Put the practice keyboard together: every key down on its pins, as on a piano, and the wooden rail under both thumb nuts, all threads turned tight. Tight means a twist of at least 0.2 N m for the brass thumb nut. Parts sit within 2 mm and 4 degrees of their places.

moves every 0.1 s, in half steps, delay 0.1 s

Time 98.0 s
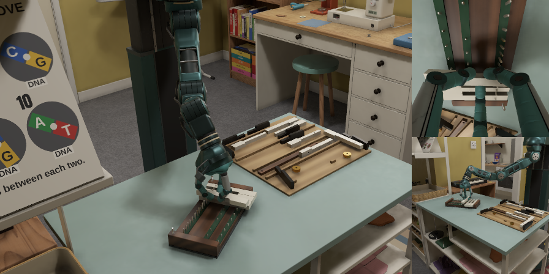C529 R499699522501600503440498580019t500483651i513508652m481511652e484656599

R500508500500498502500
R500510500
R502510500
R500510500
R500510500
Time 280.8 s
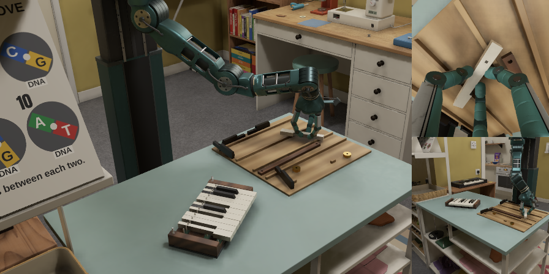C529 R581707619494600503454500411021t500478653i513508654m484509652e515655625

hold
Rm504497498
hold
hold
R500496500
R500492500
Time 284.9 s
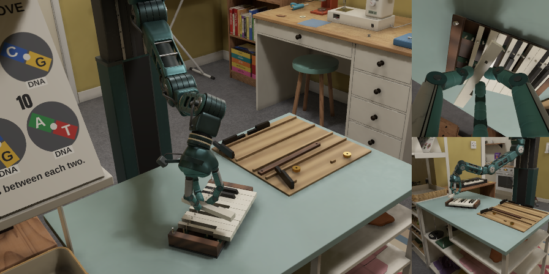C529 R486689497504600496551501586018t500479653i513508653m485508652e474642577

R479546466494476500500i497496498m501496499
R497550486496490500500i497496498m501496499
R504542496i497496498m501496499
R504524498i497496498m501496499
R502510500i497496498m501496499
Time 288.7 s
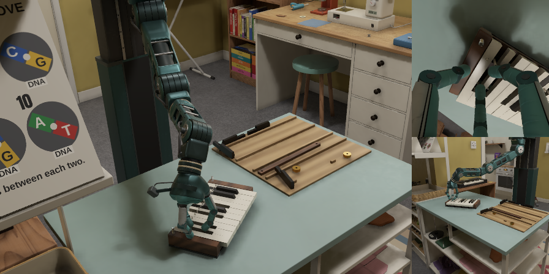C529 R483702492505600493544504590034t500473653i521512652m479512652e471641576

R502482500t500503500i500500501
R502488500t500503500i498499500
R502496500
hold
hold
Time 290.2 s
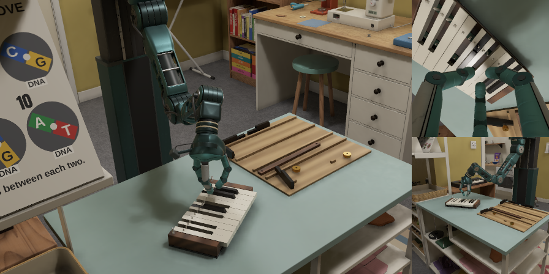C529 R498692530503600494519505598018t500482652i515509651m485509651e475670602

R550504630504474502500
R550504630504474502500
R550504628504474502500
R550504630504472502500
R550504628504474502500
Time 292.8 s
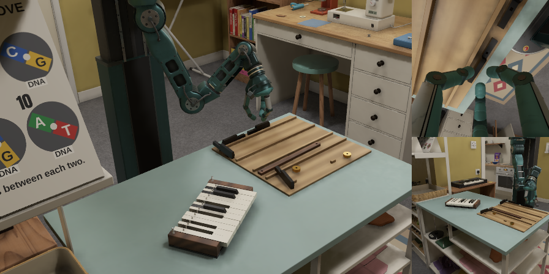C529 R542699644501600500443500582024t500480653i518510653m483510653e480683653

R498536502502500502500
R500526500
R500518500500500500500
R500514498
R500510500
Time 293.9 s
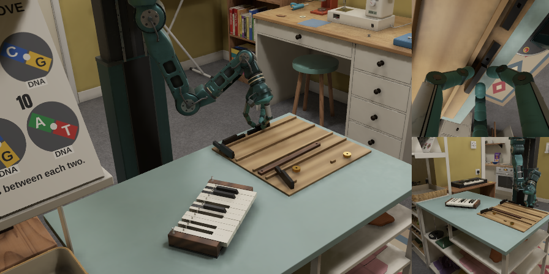C529 R542707644499600500442499582021t500481653i517510653m484509653e476685652

Rt500506500i495497500m505497500
Rt500500499i495497499m501500499
Ri494497499m500500499
Ri493496499
Rt500505499i497498499m503498499
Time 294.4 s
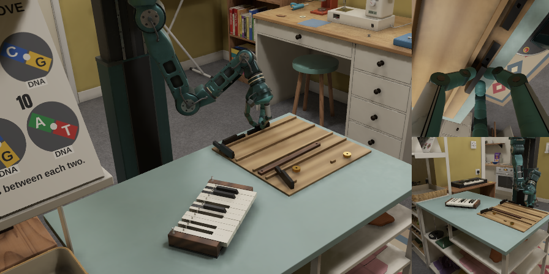C529 R542707644499600500442499582014t500482653i511506653m486508652e476685652

Rt500509497i496497497m507496497
hold
Rt500507497i496497497m505497498
Ri496497497
Ri497497497m503498498
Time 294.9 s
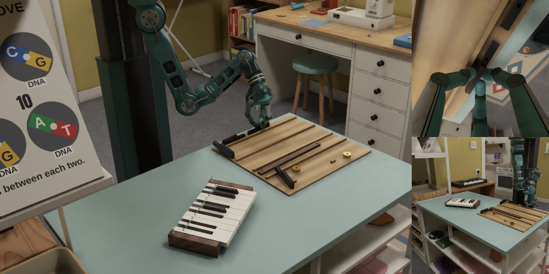C529 R542707644499600500442499582010t500484653i510506652m489506652e476685652

Ri497497497m503497498
Ri497497498m503497498
Ri497497499m503497499
R500498500i498497499m502497499
R500492500i498496498m502497498
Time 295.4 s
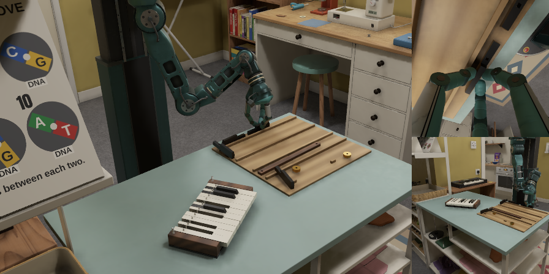C529 R542707644499600501442499582010t500484653i510506652m489506652e476685652

R500484500i498496498m503496498
R500476500i498496498m503496498
R500466500i498496499m502496499
R502458498i499496499m502496499
R511446485496500494500i499496499m502496499
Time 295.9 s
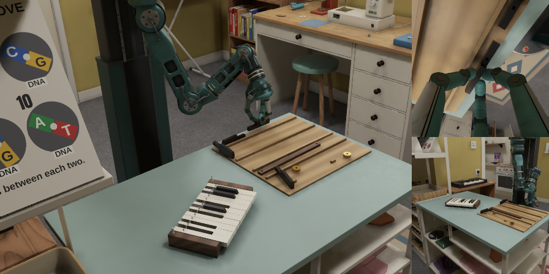C529 R542700644499600500442499582010t500484653i510506652m489506652e481683653

R517436465493500487500i499496498m502496498
R506440428491506487500i499496498m502496498
R488452395493514491500i499496499m502496498
R468472375494520496500i499496499m502496498
R452488372496524500500i499496499m502496498
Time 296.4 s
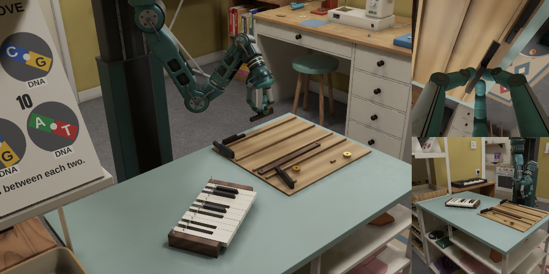C529 R542686628508600495448508585011t500484653i510506652m489506652e486681646

R442502373500526504500i498496499m502496499
R439506377502528506500i498496499m502496499
R435508379504530506500i499496499m502496499
R433510378506532506500i499496498m502496498
R431510376506532506500i499496498m502496498
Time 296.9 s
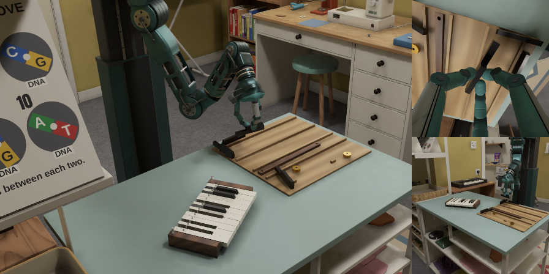C529 R527686596503600496469505595010t500484653i510506652m489506652e482681632

R435508375506530506500i499496499m502496498
R442506373502528504500i499496499m502496499
R446504369500528502500i499496499m502496499
R448502368498528500500i498496499m502496499
R450502368496526500500i498496499m502496498
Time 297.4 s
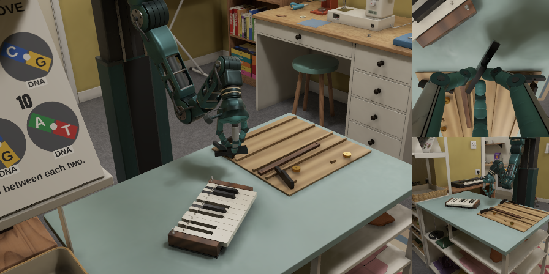C529 R511687563499600500495500600011t500484653i510506652m489506652e480676615

R452502368496526500500i499496499m502496498
R454502368496526500500i499496498m502496498
R454500370496526500500i499496498m502496498
R454500368496526500500i499496499m502496499
R454500370496526500500i499496499m502496499
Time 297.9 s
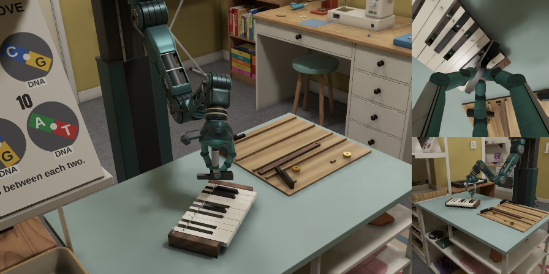C529 R498687530499600499518501598010t500484653i510506652m489506652e477664596

R456502372496526500500i499496499m502496499
R459502384496524500500i498496498m502496498
R466504399496520500500i498496499m502496498
R478520426496514500500i499496499m502496498
R488534449496510502500i499496499m502496499
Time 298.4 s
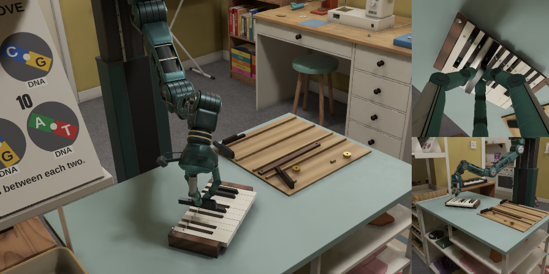C529 R487688500499600499538501593010t500484653i510506652m489506652e474643578

R496542474i499496498m502496498
R503538490496502500500i499496498m502496498
R506526498i499496498m502496498
Rt500508497i499496499m502496499
R504502500i498496499m502496499
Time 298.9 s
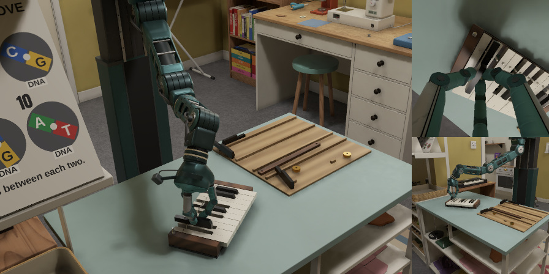C529 R485696495498600498541503591010t500484653i510506652m489506652e474640576

Ri498496499m502496499
Ri498496498m502496498
Ri498496498m502496498
R500504500498502500500i498496498m502496498
R498506500496504500500i499497498m502496498
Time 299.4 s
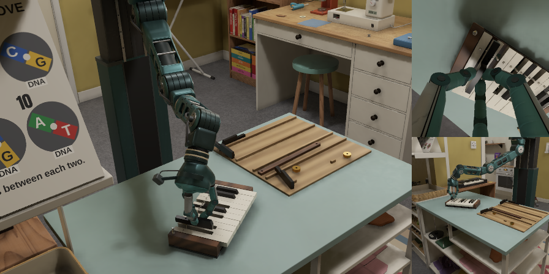C529 R486696496498600497541503591010t500484653i510506652m489506652e474641576

R498508502494504500500i499497499m502496499
R498506500494504500500i498497499m502496499
R498506500i498496499m502496498
R500508500i498496499m502496498
R500510500i498497498m502496498
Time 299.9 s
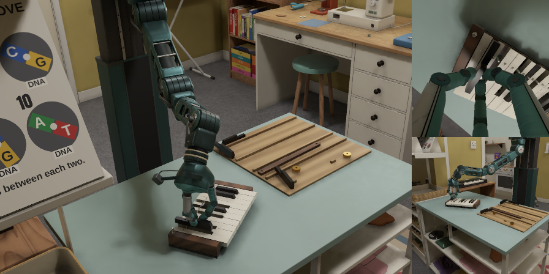C529 R485697495498600493544507590010t500484653i510506652m489506652e474644578

R500510500i498497498m502496498
R500510500i498497498m502496498
R500512500i498497499m502496499
R500512500i499497499m502496498
R500512500i498497499m502496498
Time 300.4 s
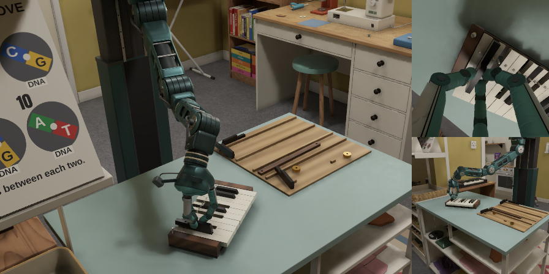C529 R485699496498600493544507590010t500484653i510506652m489506652e474644578

Ri498497499m502496499
Ri498497499m502496499
Ri498497499m502496499
R502502500i498497498m502496498
Ri498496498m502496498
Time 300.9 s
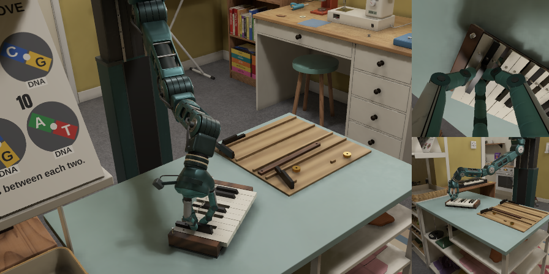C529 R485700496498600493544507590010t500484653i510506652m489506652e474644578

R502506500i498497498m502496498
R500508500i498497499m502496499
R500512500i498497499m502496499
R500512500t500506497i499497499m501497499
Rt500502499i499499499m500499499
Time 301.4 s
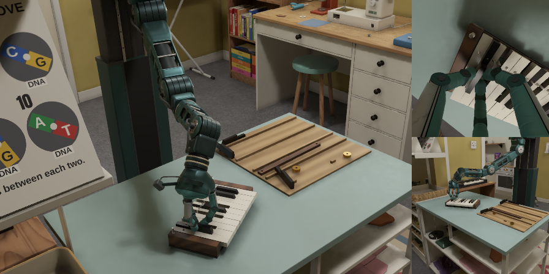C529 R485702496498600493544507590010t500484653i510506652m489506652e474644578

Rt500499500i501500500m499500500
Rt500499500i501501500m499501500
Rt500498500i502501500m498501500
Rt500498500i503502500m497502500
Rt500496499i506504500m496503500
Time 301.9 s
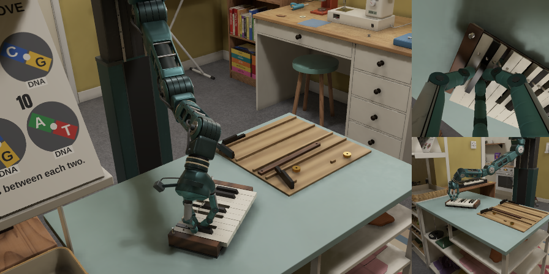C529 R485702496498600493544507590014t500481654i511506652m488507652e474644578

Rt500498499i506504500
Rt500500499
Ri502501501m498501501
hold
R498498498t500501500
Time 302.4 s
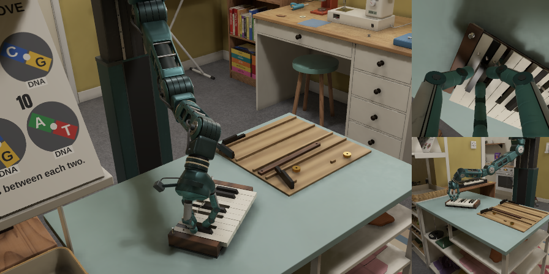C529 R485702496498600493544507590023t500479653i517510652m483510652e474644578

R498494498
R498488500
R500484500
R500488500
R504494500
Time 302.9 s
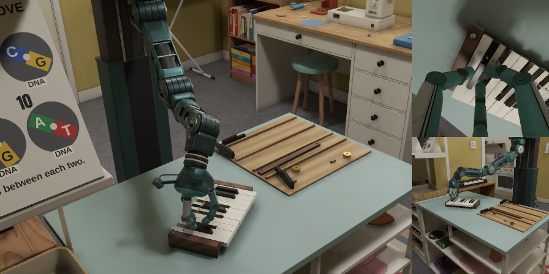C529 R485699495498600493544507590023t500480653i517510653m483510653e474644578

hold
R502502500
hold
R500500500i501500500
R502484500
R506468504500502500500t500498500i502501500m498501500
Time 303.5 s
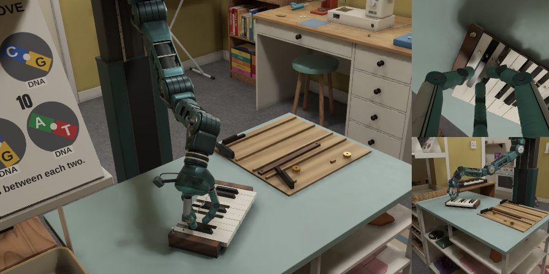C529 R485699496498600493544507590023t500480653i517510653m483510653e474644578

R526468524498508500500
R553478546498516498500t500498500
R577492568498524498500
R592498579498530496500t500502499i498499499m502499499
R600504588500532496500t500502500i499499500m501499500
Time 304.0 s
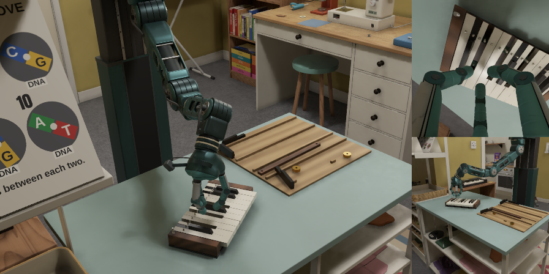C529 R497692506499600492555508583027t500478653i519511653m481511653e482651586

R602504588500532496500
R602504588500534496500
R602504588498534496500
R603502590498534496500
R604502588500532494500
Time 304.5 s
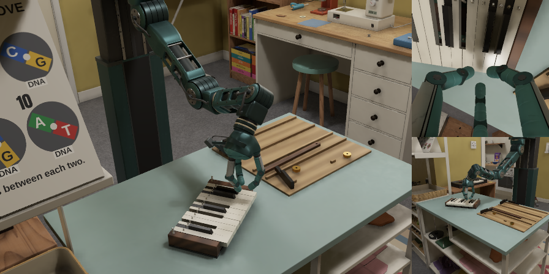C529 R523693528501599489577506563024t500480653i518510653m482510653e497652597

R606502582499528492500
R605502572497524492500
R598502560495520492500
R584504551497518490500
R555516546500516494500
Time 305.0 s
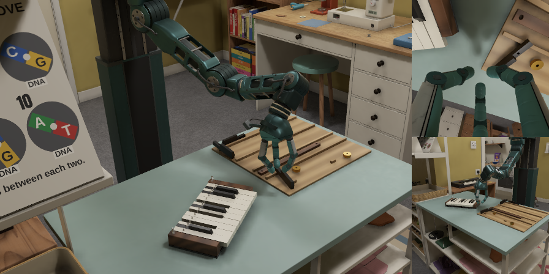C529 R549693547505599485590502544024t500480653i518510653m482510653e511643604

R525530542506516500500
R504536528506512502500
R495532514504506502500
R496520506502502502500
hold
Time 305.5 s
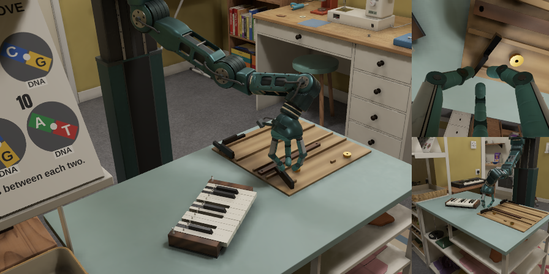C529 R553699555503599487594502535024t500480653i518510653m482510653e514641606

hold
hold
R500516500502500500500
R500528500502500498500
R500530500
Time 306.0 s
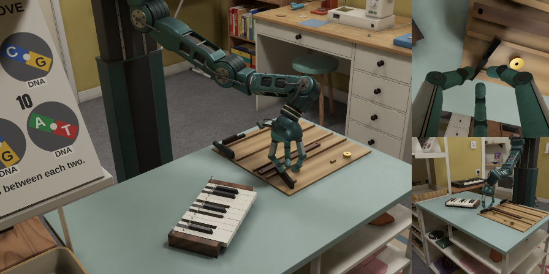C529 R553701555503599489594502535024t500480653i518510653m482510653e514640606

R498524498
R500518498
R500516498
R502510500
R500506500
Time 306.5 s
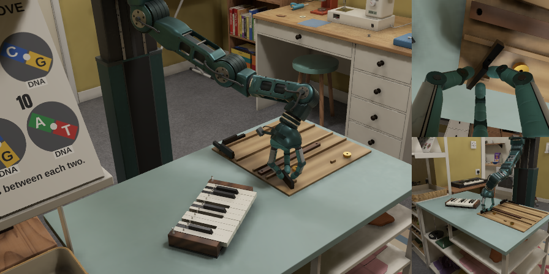C529 R553706555503599489594501535024t500480653i518510653m482510653e515639605

R500504500
hold
Rt500503500i497498500m503498500
Rt500505500i495497500m505497500
Rt500505500
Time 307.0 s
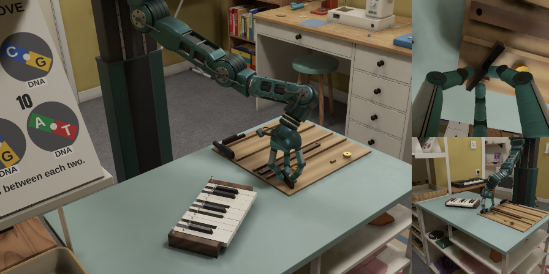C529 R553706555503599489594501535021t500481653i517510653m483510653e514639605

R502502500t500506500i495497500m505497500
Rt500500499i494497499m501499499
Rt500500499i494496499
Ri493496499m500500499
Rt500505498i497498498m503498498
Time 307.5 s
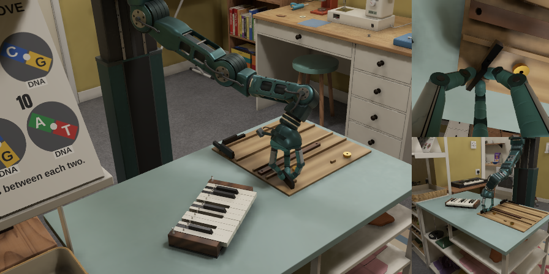C529 R553706555503599489594501535014t500482653i511506653m487508652e515639605

Rt500509497i495497496m507496497
Ri496497496
Rt500507497i496497497m505497498
Ri496497498m503498499
Ri497497498m503498499
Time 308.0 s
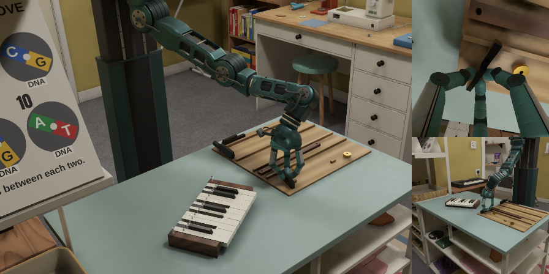C529 R553706555503599489594501535011t500483653i510506652m489506651e515639605

hold
Ri497497498m503497498
Ri497496498m503497498
R502498500i497496498m503497498
R502492500i497496498m502497498
R502482500i498496498m502497498
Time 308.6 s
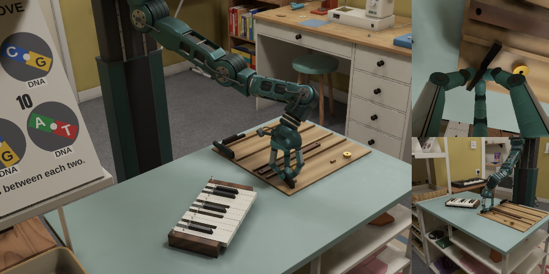C529 R554705555503599489594501535011t500483653i510506652m489506651e515639605

R500478500i498496498m502497498
R500468500i498496498m502497499
R500460496498498500500i498496498m502497499
R504450478494490496500i498496498m502496499
R501446458491480491500i498496499m502496499
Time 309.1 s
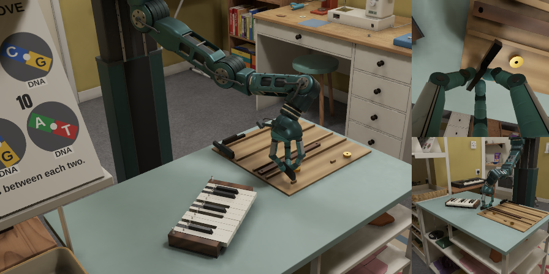C529 R554696553505599487593500537011t500483653i510506652m489506651e514641606

R464448441492476493500i498496499m502496499
R421460436496474500500i498496499m502496499
R387480435502476504500i498496498m502496498
R377496436506474504500i498496498m502496498
R381502431504470502500i498496498m502496498
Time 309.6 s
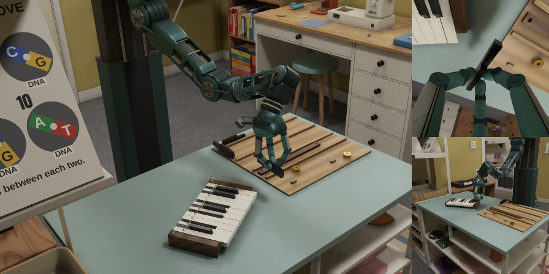C529 R534687538509599488582499557011t500483653i510506652m489506652e500652600

R388504421498466500500i498496498m502496498
R392502415494464498500i498496498m502496498
R392504413494462498500i498496499m502496499
R392502413494464498500i498496499m502496499
R396504416494466498500i498496499m502496499
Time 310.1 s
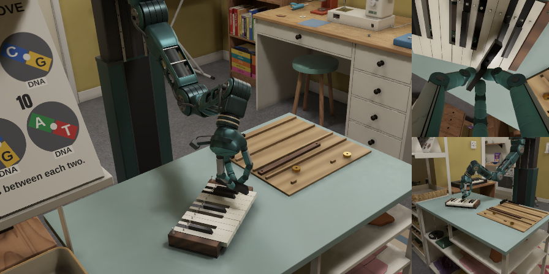C529 R506688517514598489560500580011t500483653i510506652m489506652e481658591

R408504423492468497500i498496498m502496498
R419508434492472497500i498496498m502496498
R441524453494480498500i498496498m502496498
R462540469496488498500i498496498m502496498
R483544487498494500500i498496498m501496498
